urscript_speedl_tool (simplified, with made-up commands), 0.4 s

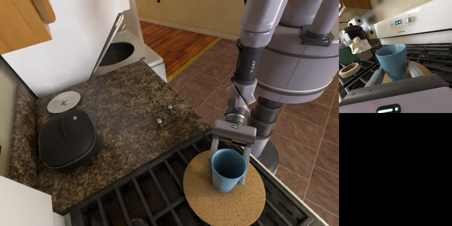R 98 444 188, -36 22 -91, -93 0 37, 68. Camera 529, -7 72 69, 99 10 0

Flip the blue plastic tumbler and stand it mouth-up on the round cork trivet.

speedl(in_tool([0.000, 0.000, 0.000, 0.00, 0.00, 0.00]), a=5)
rq_move(14)
